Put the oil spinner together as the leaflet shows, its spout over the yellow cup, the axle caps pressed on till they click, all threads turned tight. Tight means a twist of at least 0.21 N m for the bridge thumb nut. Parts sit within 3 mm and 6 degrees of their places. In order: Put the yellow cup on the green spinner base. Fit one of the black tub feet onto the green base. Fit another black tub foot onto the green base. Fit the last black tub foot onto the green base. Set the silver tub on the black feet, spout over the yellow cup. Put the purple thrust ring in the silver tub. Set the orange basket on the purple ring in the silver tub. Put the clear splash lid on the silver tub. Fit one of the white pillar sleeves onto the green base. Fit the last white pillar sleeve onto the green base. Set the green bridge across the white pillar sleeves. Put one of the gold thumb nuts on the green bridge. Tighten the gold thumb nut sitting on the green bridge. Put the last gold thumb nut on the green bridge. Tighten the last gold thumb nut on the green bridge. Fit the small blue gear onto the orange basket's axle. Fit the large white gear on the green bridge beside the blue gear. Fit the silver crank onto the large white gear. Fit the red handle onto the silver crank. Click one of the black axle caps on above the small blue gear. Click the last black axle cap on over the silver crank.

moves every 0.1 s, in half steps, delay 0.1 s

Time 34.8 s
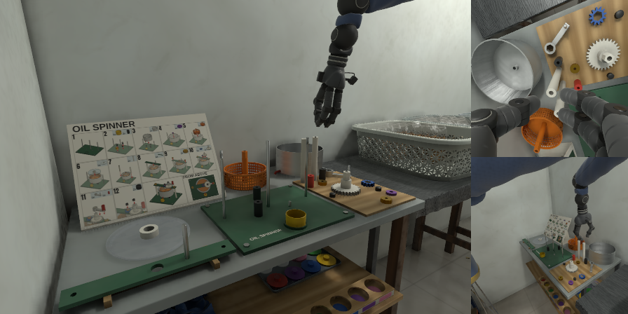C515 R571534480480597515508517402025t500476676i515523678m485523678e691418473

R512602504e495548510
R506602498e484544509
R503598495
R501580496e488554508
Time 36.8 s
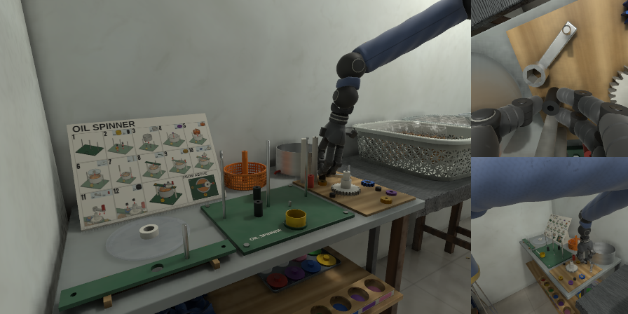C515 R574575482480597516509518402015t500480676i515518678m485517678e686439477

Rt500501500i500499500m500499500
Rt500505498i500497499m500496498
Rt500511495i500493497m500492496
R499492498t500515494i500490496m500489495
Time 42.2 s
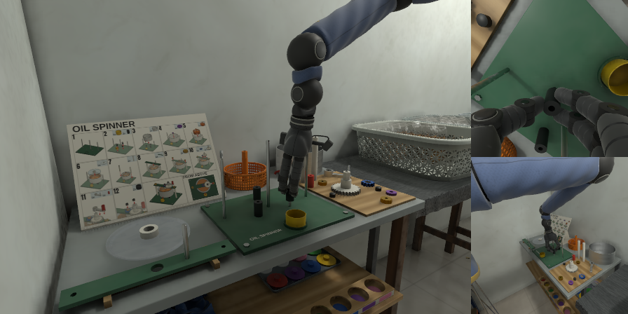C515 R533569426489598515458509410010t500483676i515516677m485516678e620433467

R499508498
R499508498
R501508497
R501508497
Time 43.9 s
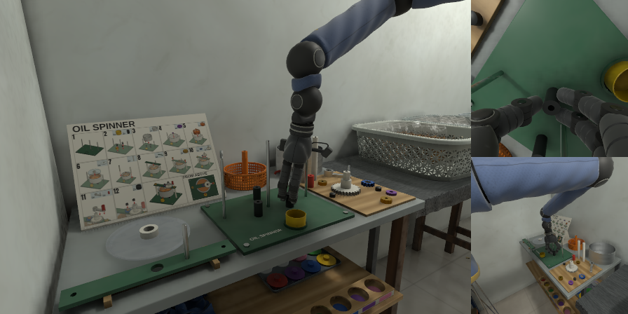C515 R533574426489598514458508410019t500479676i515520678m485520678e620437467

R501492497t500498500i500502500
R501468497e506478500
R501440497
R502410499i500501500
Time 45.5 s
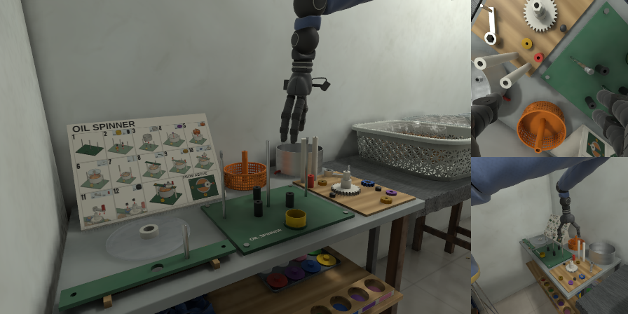C515 R544534461493599509456505410138t500418677i515580679m485577679e649414472

R522494579t500494500i500508500m500510500e525506505
R524498579499502498500t500497500m500507500e523510505
R524498579499502496500t500499500e518510504
R524496579497502497500m500501500e514510504
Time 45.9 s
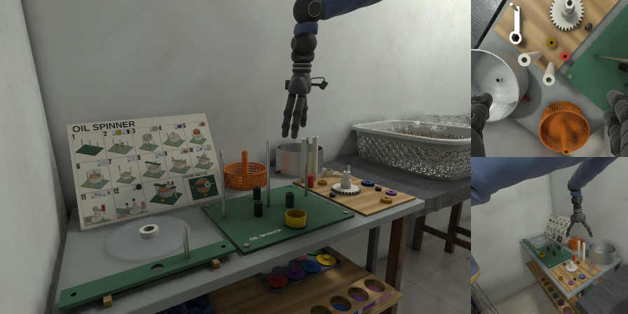C515 R549534481495600506455504411152t500408677i515591678m485591679e657415473

R524496579497502497500e509508503
R524496579e505508503
R522498579499502498500e499510503
R522500579497502497500e490510501
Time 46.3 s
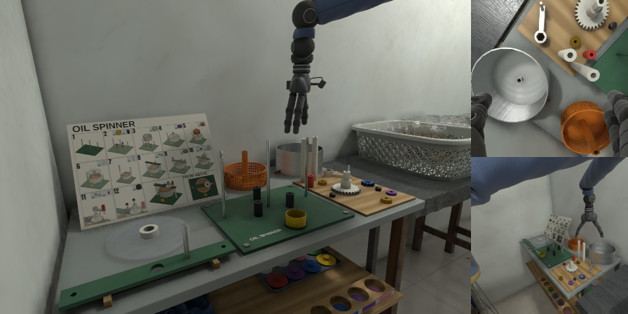C515 R554534496497600504454502411152t500407677i515591679m485591679e659415473

R523508577496504495500
R521526571
R518542561
R515558546502500499500
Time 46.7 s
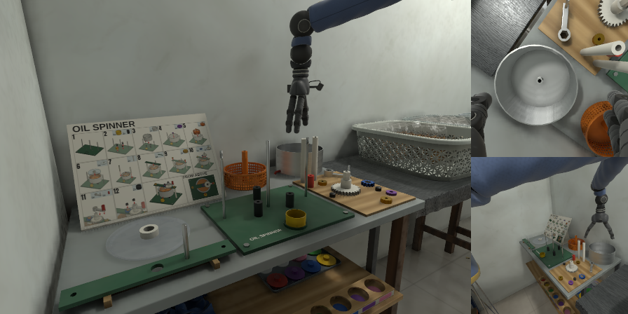C515 R559539513499600501452500412152t500407677i515591679m485591679e657418474

R509568528
R504564513
R503552501e486530502
R501528497
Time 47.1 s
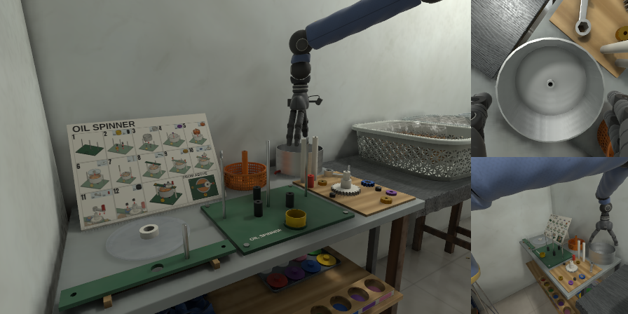C515 R560554519500600501453501412152t500407677i515591679m485591679e653427475

R501506496
hold
hold
hold
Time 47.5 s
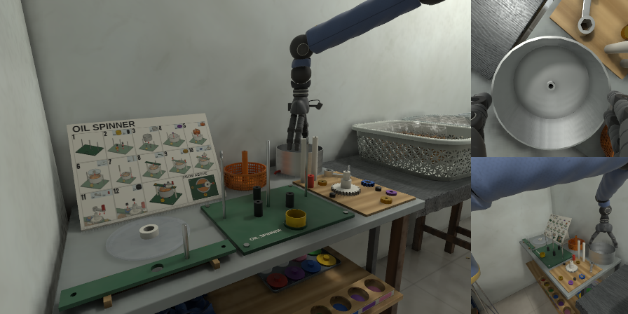C515 R561555519500600501453501412152t500407677i515591679m485591679e653427475

hold
Rt500499499i500501499m500501499
Rt500492495i500508495m500509495
Rt500481488i500519489m500519489
Rt500476483i500522486m500521486
Rt500481485i500521486m500520486
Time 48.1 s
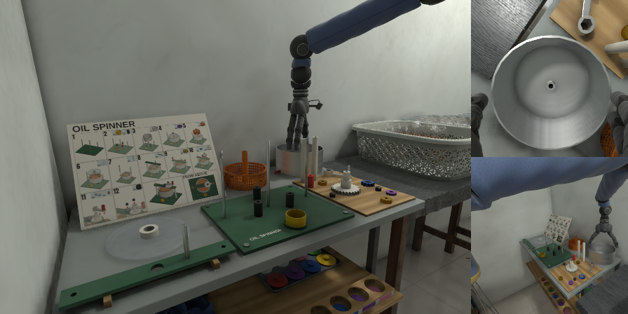C515 R560555519500600501453501412152t500400672i515598674m485598675e654427475

Rm500513490
Rt500496495
hold
Ri500501499
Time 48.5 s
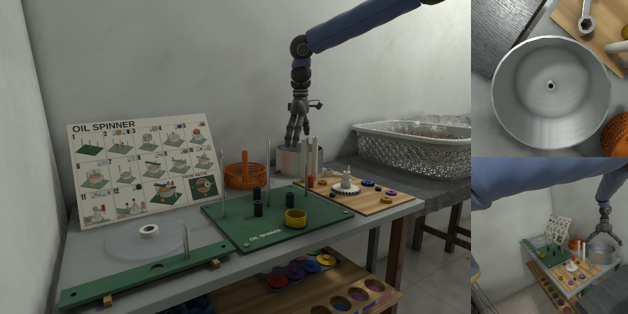C515 R560555519500600501453501412152t500381657i515618661m485618661e654427475

R501506497t500505504i500494502m500494502
R501522496t500505505m500494503
R501534496
R499536496t500499500i500501500
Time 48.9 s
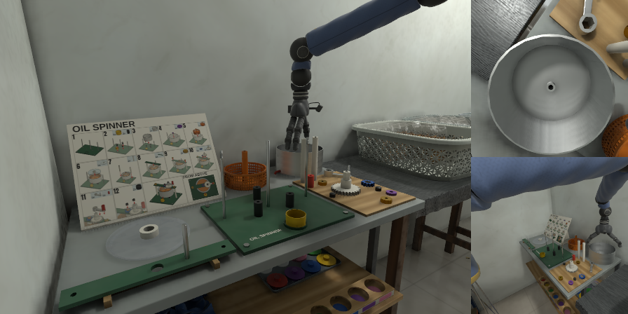C515 R560559519500600501453501412152t500385660i515613663m485613663e653429475

R499526498t500504502i500496502m500494503
R501512496t500503503i500496503m500496503
R501502496t500512509i500488508m500489508
Ri500489509m500490508
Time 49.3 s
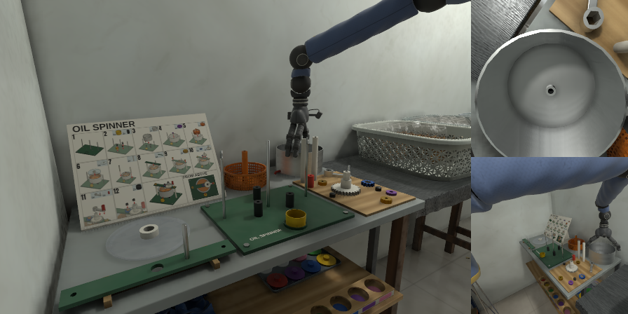C515 R560564519500600501453501412152t500388663i515610665m485609666e652432475

Rt500512508i500489508m500489508
R501498497500500500500t500502500i500498500m500498500
Rt500508504i500494502m500494502
R502500499500500500500t500516507i500488504m500488504
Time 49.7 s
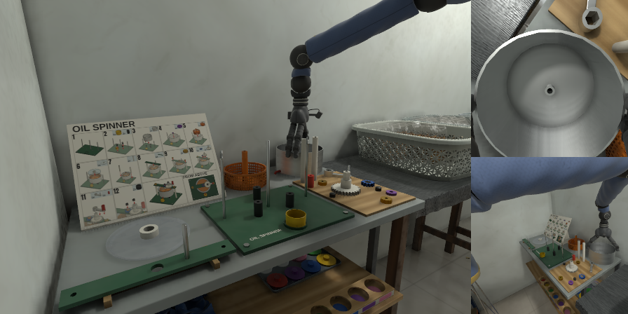C515 R560564518499600501453501412152t500394667i515605669m485604669e652433475

hold
R501482497t500516508i500487506m500487506
R501456497t500516508
R499424498e503466497
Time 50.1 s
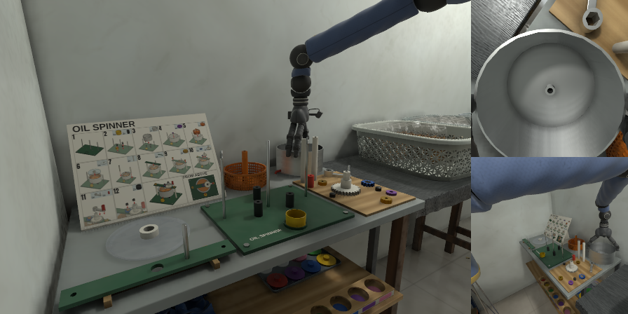C515 R560563519500600501453501412152t500395668i515603669m485603669e652432475

R501396496e504452494
R501382496e504446492
R501382496
R496386493
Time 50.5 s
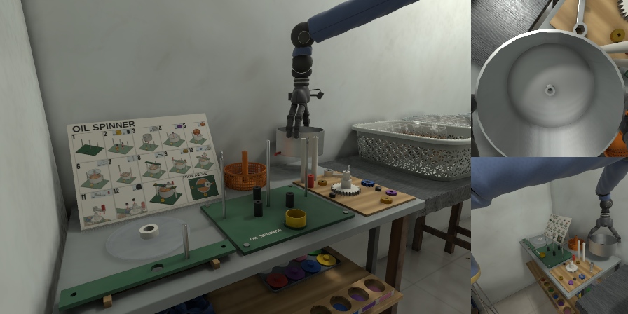C515 R561542519499600501453501412152t500395668i515603669m485603669e656422475

R494388487
R487392473e489450487
R479398454
R476418445499492498500
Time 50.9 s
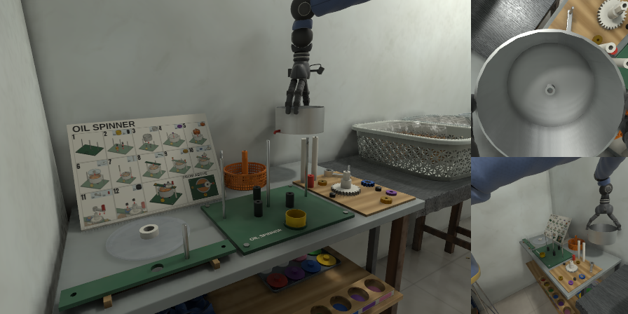C515 R558517513499600501453501412152t500395668i515603669m485603670e659408472

R477444449499476498500
R478466452499466498500
R477476451499462498500
R476480445500462500500e483484493
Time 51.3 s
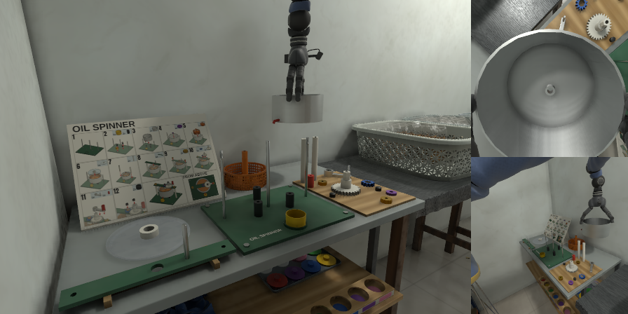C515 R554510505500600502469501405152t500395668i515603669m485603670e657404470

R472482435500464500500e479484492
R470488428500464500500e475490494
R466492423500464500500e470492493
R466494421500464500500e468490492
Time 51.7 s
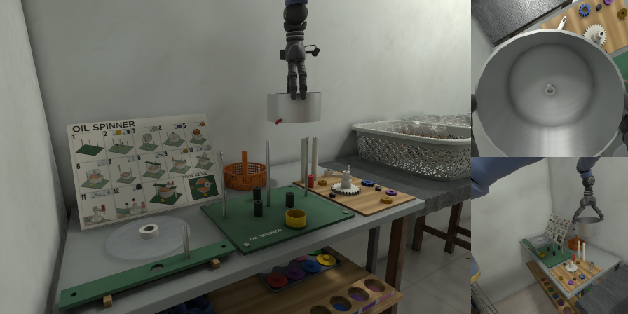C515 R547508489499600502500502400152t500395668i515603669m485603670e652399468

R466494421498464501500e468490492
R464494421498462501500
R464494421500462500500
R466494421500464500500
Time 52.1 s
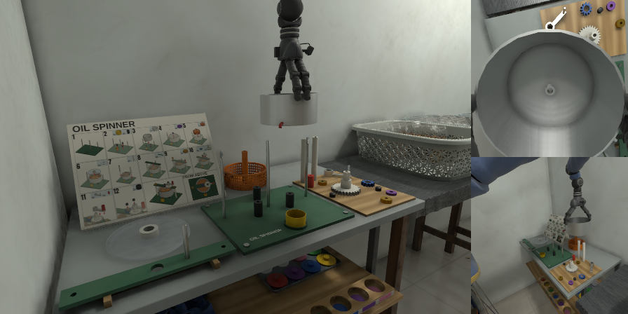C515 R540508475499600502525502403152t500395668i515603670m485603670e648397466

R466494421500464500500
R466494421500464500500e460490486
R466494421500464500500e456488483
R464494421498464501500e456488483
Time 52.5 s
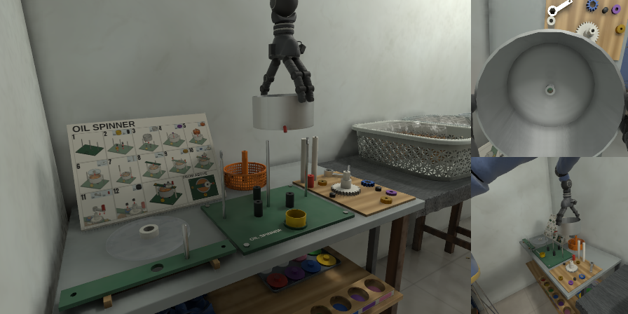C515 R532508458499600503550503414152t500395668i515603669m485603670e639394463

R466494421498462501500
R466494421500462500500
R466496421500464500500
R464494421500464500500
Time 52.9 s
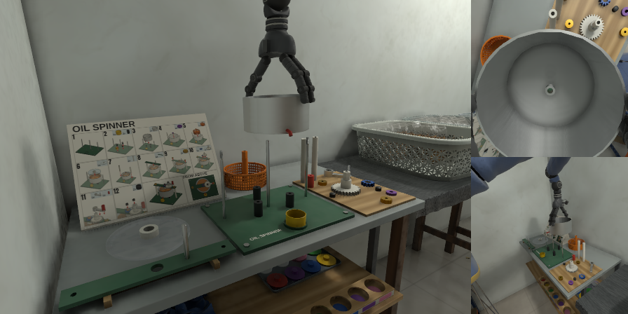C515 R524508442499600502573503431152t500395668i515603669m485603670e630391459

R466494423500464500500e449490475
R472498433500470500500e457492478
R481506456498482501500e471504489
R493510479498492501500
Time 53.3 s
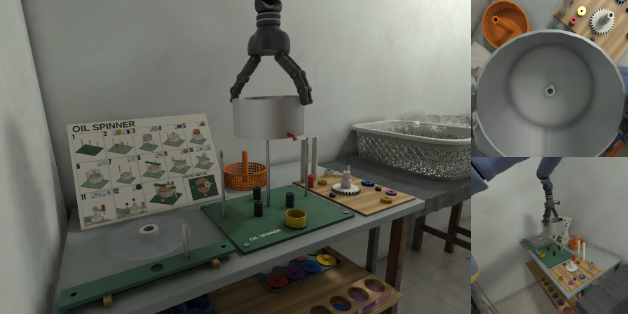C515 R517509428498600503587503450152t500395668i515603670m485603670e620388454

R500506494
hold
R499496496500500500500
hold
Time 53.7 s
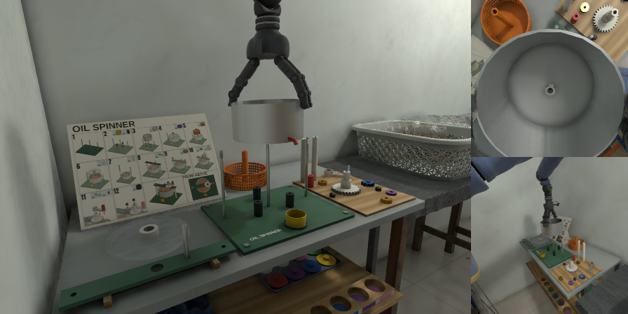C515 R517511427498600502588502452152t500395668i515603669m485603670e618389454

hold
hold
R503496497
R503500497501500502500
